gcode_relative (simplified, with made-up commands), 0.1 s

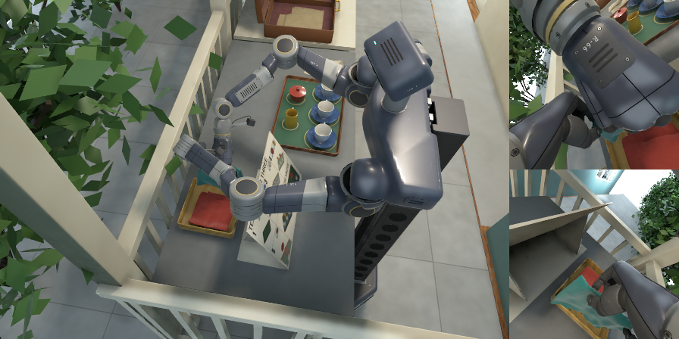R 512 14 179, -1 -3 -100, -17 99 -3, 0, tips 15 40 123, 16 55 125, 7 45 63, -10 43 56, -22 42 51. L 618 15 179, 2 10 -99, -15 98 10, 0, tips 16 -39 123, 17 -54 124, 7 -45 62, -10 -43 56, -22 -42 51. Base. Camera 260 743 1270, 12 -56 -82, -98 -20 0

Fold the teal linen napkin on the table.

T1 G91 G1 X1.1 Y-11.1 Z3.1 A0.0 B0.0 C0.0 S0.4
T2 G91 G1 X0.2 Y-11.3 Z2.3 A0.0 B0.0 C0.0 S0.6
